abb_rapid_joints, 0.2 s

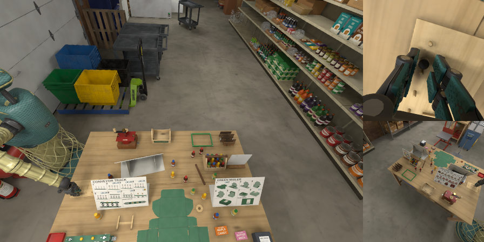R joints 131 29 -2 104 -38 -29 -6, 689 -449 42, -1 0 -100, -30 95 0, 25. Torso joints 703. Base. Camera 1578 -710 1518, -9 66 -75, 98 20 6
MoveAbsJ [131.1,28.9,-1.7,104.0,-38.2,-29.1,-6.3], vmax, fine, tool0;
g_MoveTo 24.9;
Set_torso [703.2];
Set_base [0.0,0.0,0.0];

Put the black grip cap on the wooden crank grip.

MoveAbsJ [129.8,28.7,-1.7,103.7,-38.3,-27.7,-6.1], vmax, fine, tool0;
